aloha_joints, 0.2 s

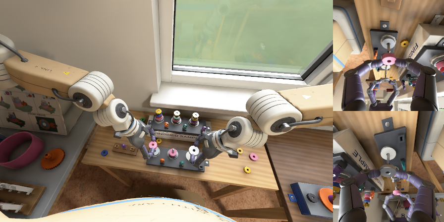R joints 91 25 -109 125 -51 -21 18, 303 -69 82, 11 39 -91, -96 27 0, 32, tips 0 -25 131, 0 23 130. L joints 94 29 -112 124 -47 -14 5, 303 84 86, 5 -41 -91, 99 12 0, 25, tips 0 22 130, 0 -20 131. Torso joints 462. Base. Camera 99 9 583, 61 8 -79, 12 -99 0
[1.635, 0.501, -1.955, 2.166, -0.816, -0.243, 0.091, 0.20, 0.000, 0.022, 0.130, 0.000, -0.020, 0.131, 1.588, 0.428, -1.910, 2.176, -0.885, -0.360, 0.308, 0.25, 0.000, -0.025, 0.131, 0.000, 0.023, 0.130, 0.462, 0.000, 0.000, 0.000]

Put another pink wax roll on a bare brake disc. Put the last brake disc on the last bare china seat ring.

[1.615, 0.490, -1.964, 2.146, -0.812, -0.254, 0.078, 0.08, 0.000, 0.002, 0.118, 0.000, 0.009, 0.112, 1.570, 0.432, -1.917, 2.168, -0.874, -0.374, 0.287, 0.13, 0.000, -0.004, 0.119, 0.000, -0.006, 0.113, 0.462, 0.000, 0.000, 0.000]
